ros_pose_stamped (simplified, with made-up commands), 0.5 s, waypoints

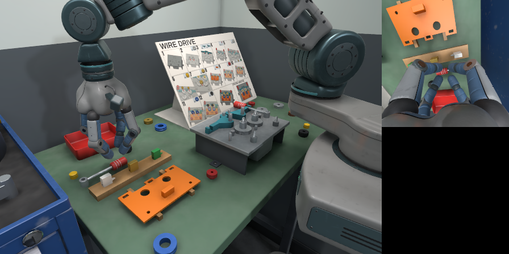R 543 254 85, -1 -1 -100, 92 40 -1, 25, tips 0 -22 157, 22 0 157, 0 22 157, -22 0 157. Base. Camera 133 524 364, 52 -72 -45, -82 -58 -1
pose: {position: {x: 0.5432, y: 0.2544, z: 0.0846}, orientation: {x: -0.546, y: -0.838, z: 0.004, w: 0.002}}
gripper: {position: 0.0246}
thumb: {thumb_x: 0.0000, thumb_y: -0.0219, thumb_z: 0.1573}
index: {index_x: 0.0223, index_y: 0.0000, index_z: 0.1571}
middle: {middle_x: 0.0000, middle_y: 0.0217, middle_z: 0.1572}
ring: {ring_x: -0.0218, ring_y: 0.0000, ring_z: 0.1573}
base: {forward: 0.0000, left: 0.0000, turn_left: 0.000}

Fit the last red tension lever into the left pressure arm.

pose: {position: {x: 0.5841, y: 0.3220, z: 0.0554}, orientation: {x: -0.441, y: -0.898, z: -0.001, w: 0.001}}
thumb: {thumb_x: 0.0000, thumb_y: -0.0215, thumb_z: 0.1576}
index: {index_x: 0.0230, index_y: 0.0000, index_z: 0.1573}
middle: {middle_x: 0.0000, middle_y: 0.0211, middle_z: 0.1568}
ring: {ring_x: -0.0213, ring_y: 0.0000, ring_z: 0.1573}
